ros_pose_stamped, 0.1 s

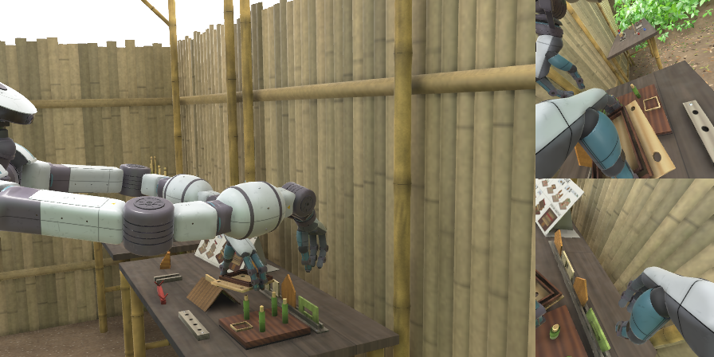R 998 -79 192, 2 2 -100, 71 71 2, 28, tips 21 34 153, 34 82 155, 9 82 155. L 794 34 122, -3 1 -100, -55 83 3, 119, tips 21 25 146, 30 -137 149, 6 -137 151. Base. Camera 535 -1655 672, 20 97 -13, 98 -21 -3
right_pose: {position: {x: 0.9976, y: -0.0792, z: 0.1921}, orientation: {x: 0.384, y: 0.923, z: 0.010, w: 0.006}}
right_gripper: {position: 0.0279}
right_thumb: {thumb_x: 0.0211, thumb_y: 0.0338, thumb_z: 0.1530}
right_index: {index_x: 0.0336, index_y: 0.0821, index_z: 0.1546}
right_middle: {middle_x: 0.0085, middle_y: 0.0822, middle_z: 0.1548}
left_pose: {position: {x: 0.7940, y: 0.0341, z: 0.1225}, orientation: {x: 0.288, y: -0.957, z: -0.010, w: 0.011}}
left_gripper: {position: 0.1190}
left_thumb: {thumb_x: 0.0214, thumb_y: 0.0247, thumb_z: 0.1458}
left_index: {index_x: 0.0298, index_y: -0.1371, index_z: 0.1493}
left_middle: {middle_x: 0.0059, middle_y: -0.1372, middle_z: 0.1511}
base: {forward: 0.0000, left: 0.0000, turn_left: 0.000}

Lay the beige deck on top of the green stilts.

right_pose: {position: {x: 0.9975, y: -0.0795, z: 0.1922}, orientation: {x: 0.384, y: 0.923, z: 0.011, w: 0.005}}
right_gripper: {position: 0.0280}
right_thumb: {thumb_x: 0.0212, thumb_y: 0.0333, thumb_z: 0.1538}
right_index: {index_x: 0.0335, index_y: 0.0826, index_z: 0.1547}
left_pose: {position: {x: 0.8183, y: -0.0144, z: 0.1225}, orientation: {x: 0.225, y: -0.974, z: -0.012, w: 0.006}}
left_thumb: {thumb_x: 0.0194, thumb_y: 0.0077, thumb_z: 0.1508}
left_index: {index_x: 0.0298, index_y: -0.1201, index_z: 0.1543}
left_middle: {middle_x: 0.0059, middle_y: -0.1251, middle_z: 0.1530}
base: {forward: 0.0000, left: 0.0002, turn_left: 0.000}
